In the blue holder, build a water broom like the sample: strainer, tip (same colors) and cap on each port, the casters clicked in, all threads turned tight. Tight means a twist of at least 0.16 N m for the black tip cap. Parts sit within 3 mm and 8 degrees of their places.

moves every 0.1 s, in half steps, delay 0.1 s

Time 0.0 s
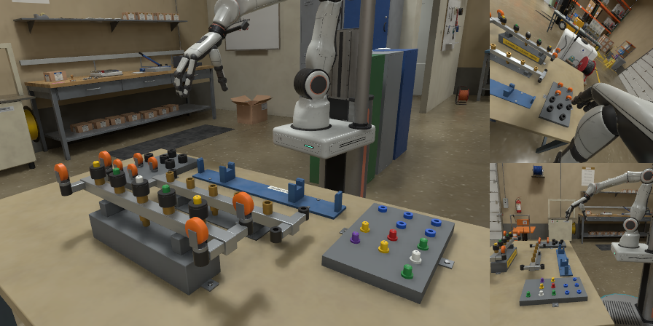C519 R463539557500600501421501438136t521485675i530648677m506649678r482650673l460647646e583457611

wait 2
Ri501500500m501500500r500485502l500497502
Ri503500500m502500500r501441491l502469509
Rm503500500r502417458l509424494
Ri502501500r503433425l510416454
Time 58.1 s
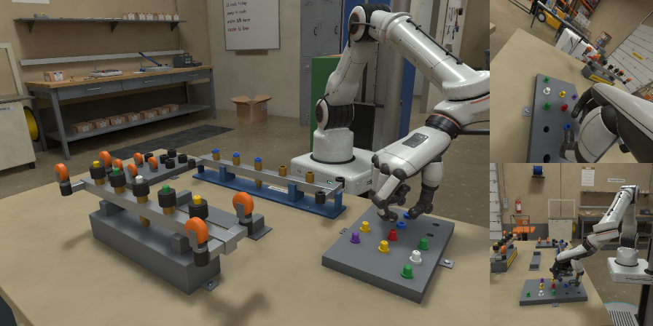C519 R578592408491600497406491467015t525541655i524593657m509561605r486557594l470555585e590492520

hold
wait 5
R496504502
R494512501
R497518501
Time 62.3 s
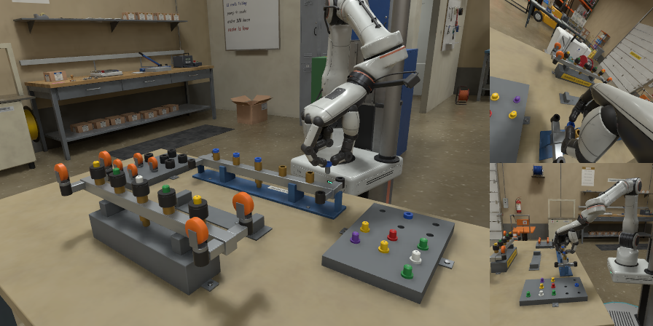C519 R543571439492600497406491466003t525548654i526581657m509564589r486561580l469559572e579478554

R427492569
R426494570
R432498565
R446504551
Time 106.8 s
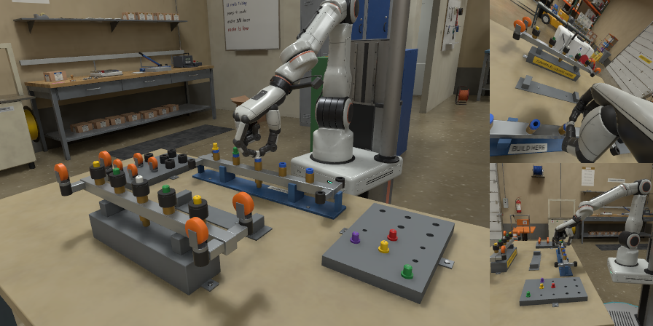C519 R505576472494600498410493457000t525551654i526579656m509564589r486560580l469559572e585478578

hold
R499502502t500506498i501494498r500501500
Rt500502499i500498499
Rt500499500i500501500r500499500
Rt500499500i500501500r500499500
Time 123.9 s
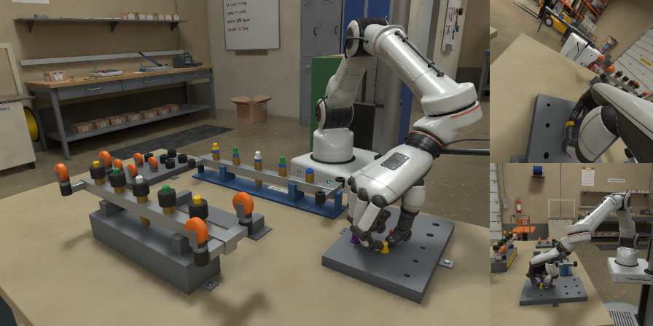C519 R561595388491600497409491460001t524549655i526581657m509562605r486557594l470556585e585502506

Rt501503498i501497498m500500499r500500498l500500498
Rt501506496i501494496m500499495r500500496l500500496
Rt501508496i501492496r500500496l501500496
R499488502m500500495r500500496l501501496
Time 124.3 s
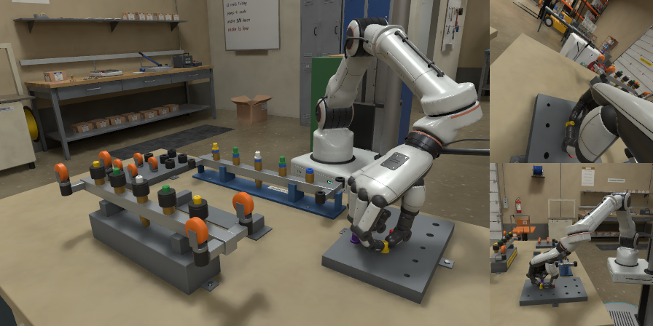C519 R561595388491600497409491460000t525550654i526580656m509562603r486557592l470556583e585502506

R499470502t501508497i502492496m500500495r500500496l501501496
R496448509r500500496
R491434528m500500496r500501496l500501497
R482432548m500500496r500501496l500501497
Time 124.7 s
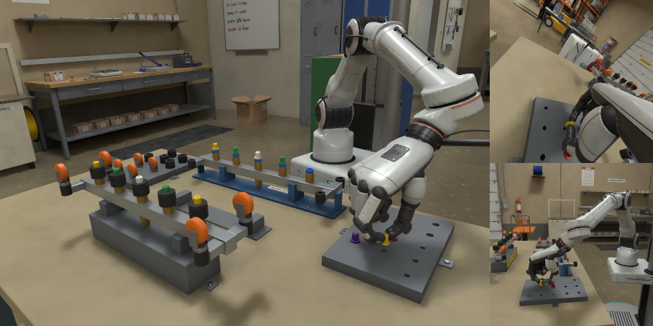C519 R561588389491600497409491460000t525551654i527579656m509561596r486557586l470557577e584498511

R472440570
R465452583m500501496r499501497l500501497
R463462591501500498500
R463470591m500502497r499502498l500501498
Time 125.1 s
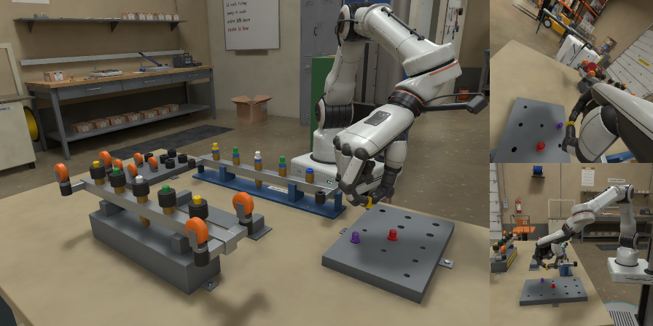C519 R554576404492600496409491460000t525551654i527579656m509562591r486558582l470558574e581487528

R460476594503502499500
R462482595
R461486597504500498500r500502499
R461488597
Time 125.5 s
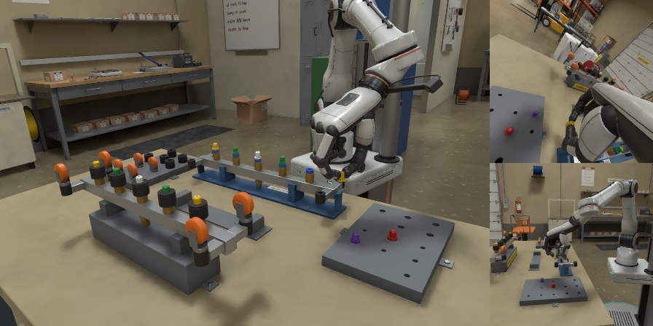C519 R547572422492600496409491460000t525551654i527579656m509564589r486559580l469559573e579481542

R460492594
R464498585
R472504570504502501500
R481506545
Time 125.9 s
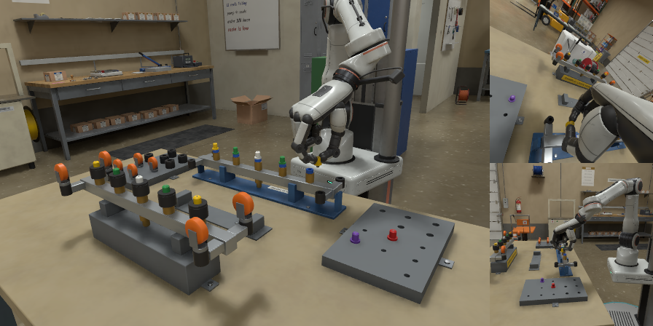C519 R539570441493600497409493460000t525551654i527579656m509564589r486561580l469559572e579478561

R492502519
hold
hold
hold
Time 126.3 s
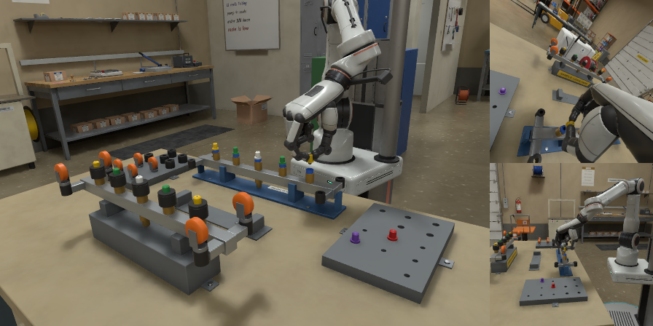C519 R536571447493600499409493460000t525551654i527579656m509564589r486561580l469559572e579477565

hold
hold
R499500502
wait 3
R499506504497500501500
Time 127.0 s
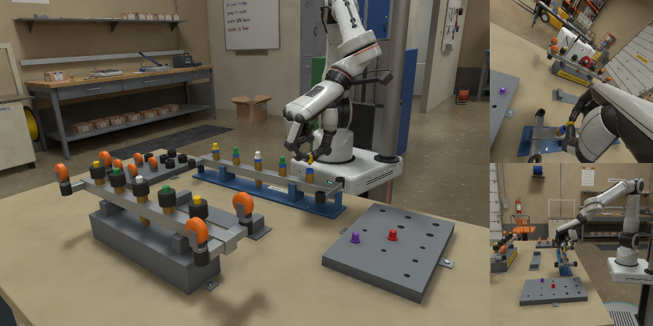C519 R536571447493600499409493460000t525551654i527579656m509564589r486561580l469559572e579477564

R499512504496500499500
R499512504
R501510503
R501512503
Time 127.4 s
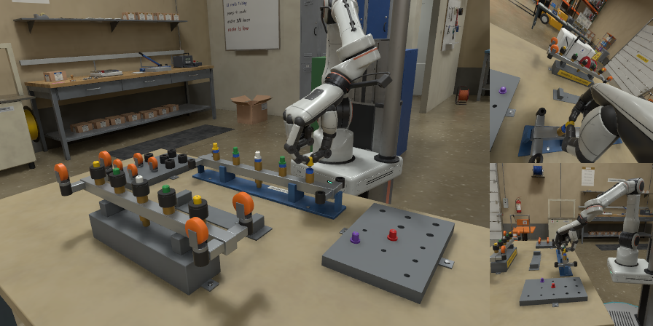C519 R536574447493600497409493460000t525551654i527579656m509564589r486561580l469559572e579477565

R499510502
R499508502
R499506502
R499504502
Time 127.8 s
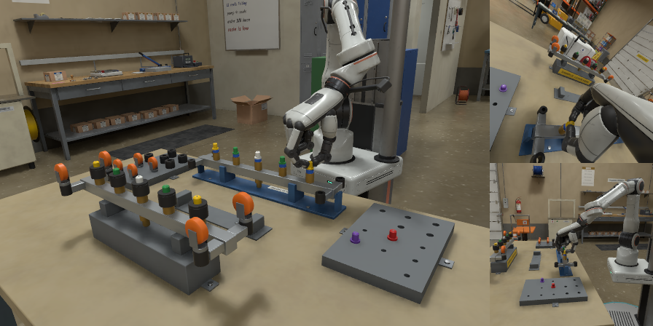C519 R536576447493600497409493460000t525551654i527579656m509564589r486561580l469559572e579478564

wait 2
Rt500504499i500496499
Rt500500501i500499500
Rt500499500i500501500
Rt500498500i500502500
Rt500498499i500502499
Rt500497500i500503500
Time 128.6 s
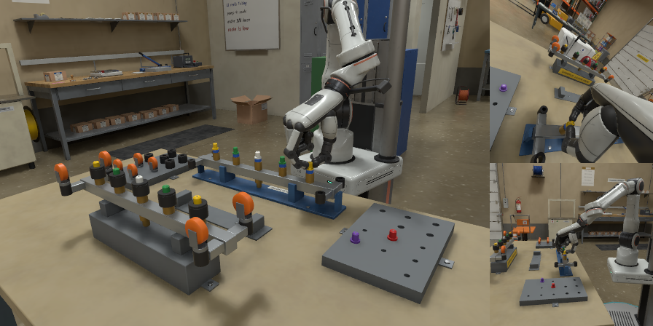C519 R536576447493600497409493460002t524549654i527581656m509564589r486561580l469559572e579478564

Rt500492502i499509500m500499506r500499502l500500503
Rt500491502m500499508r500497509l500498504
Rm500500508r500499507l501497508
Rt500500499i499501501m500500508r500499503l501498507
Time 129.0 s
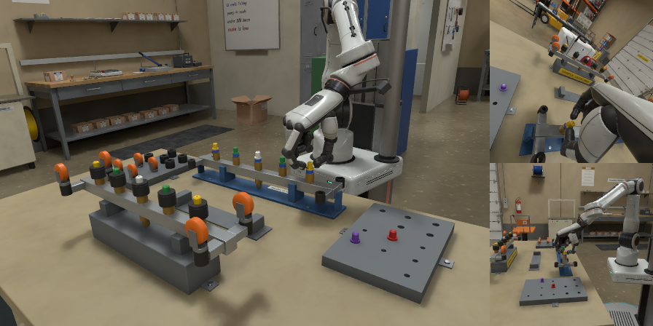C519 R536577447493600497409493460013t524542655i526589656m509563595r486559583l469558575e579478564

R501486503t500503500m500499507r500500503
R501464503t500503500m500499506l500500503
R499446502r500500503l500500502
R499444502r500500503l501500502
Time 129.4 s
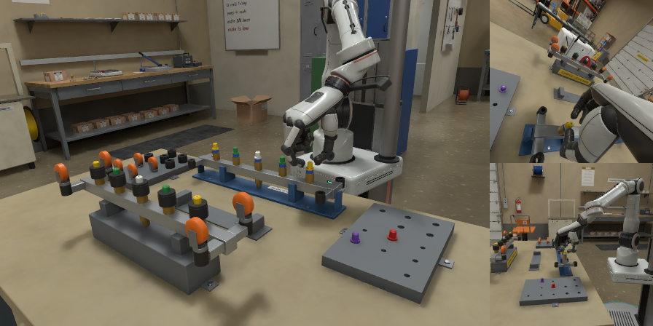C519 R536572447493600497409493460012t524543655i525590657m509562604r486558590l469556583e579477566

R499454502
R499464502r500499502l501499501
R499476502r500499502
hold
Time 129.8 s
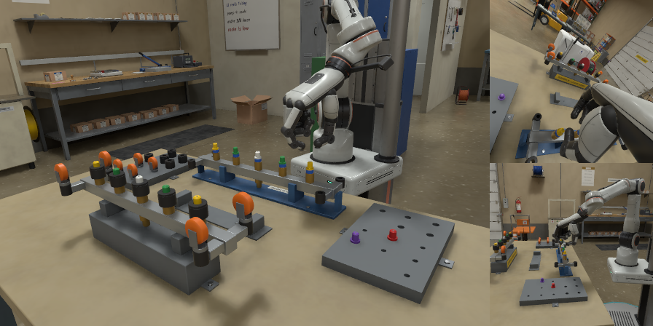C519 R536562447493600497409493460012t524543655i525590657m509562605r486558593l470555585e579477568

hold
R499498502
hold
Rt500499501i499502502m500500501
Rt500491510i498514514m499501517
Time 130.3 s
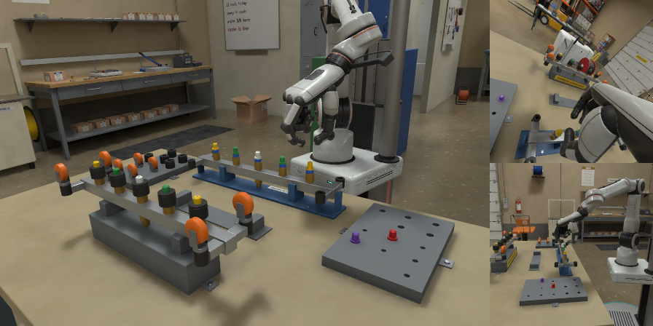C519 R536562447493600497408493460012t524543655i525590657m509562605r486557594l470555585e579477568

Rt499472521i500533521m498513545
Rt500455519i505547515m496551564
Rt498459509i508538504m500581549
Rt498471500i507521499m501568523
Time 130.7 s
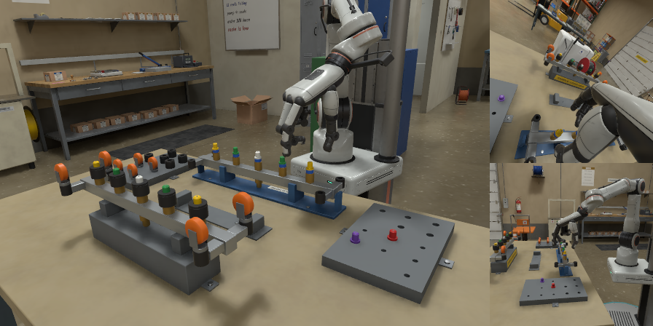C519 R536562447493600497409493460089t524505677i527636679m506595668r486557594l470555585e579477568

Rt498487498i505508499m503536503
Rt499495499i503502500m502511500
hold
Rt500499500
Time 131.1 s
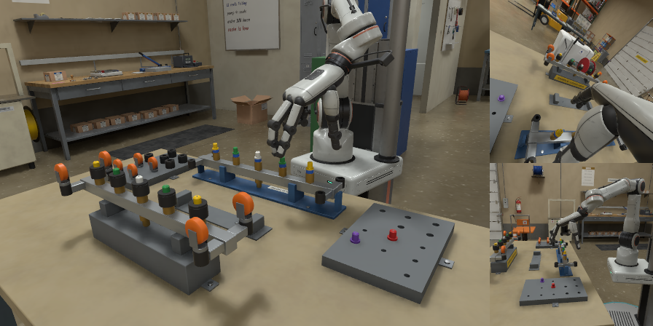C519 R536562447493600497409493460136t521485675i533648677m509648678r486557594l470555585e579477568

R488498514t500507501i500495501m500494499
R466500532500498500500t500513501i500489501m500489499
R444500554t500511501i500487501m500489500
R428500567500498500500t500512500i500489499m500488500
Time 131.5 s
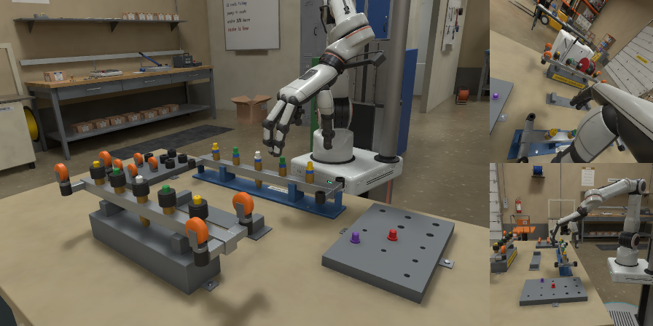C519 R529562454494600497409493459120t522497677i533637678m509638678r486557594l470555585e580478573

R421500574500498500500t500512500i500490499m500487500
R419500576501498498500t500512500i500489500m500488500
R419502576501498498500t500512500i500487500m500488500
R418502577502498501500t500511500i500487500m500488500
